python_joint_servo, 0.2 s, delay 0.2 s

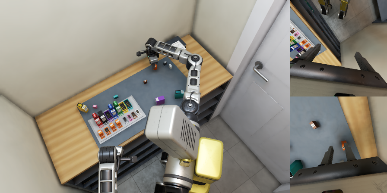R joints 88 91 -88 76 -90 89 -47, 338 -613 99, 1 0 -100, 54 -84 0, 35. L joints 135 39 -96 111 -49 99 -106, 318 126 328, 0 0 -100, 0 100 0, 110. Torso joints 415. Base. Camera 97 259 1301, 17 -45 -88, -97 -24 -6
right.servo_j([1.535, 1.591, -1.539, 1.332, -1.566, 1.562, -0.828])
right.gripper.move(0.035)
left.servo_j([2.359, 0.678, -1.669, 1.938, -0.853, 1.720, -1.856])
left.gripper.move(0.110)
torso.move(0.415)
base.move(0.000, 0.000, 0.000)

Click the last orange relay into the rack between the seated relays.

right.servo_j([1.491, 1.591, -1.560, 1.223, -1.551, 1.502, -0.920])
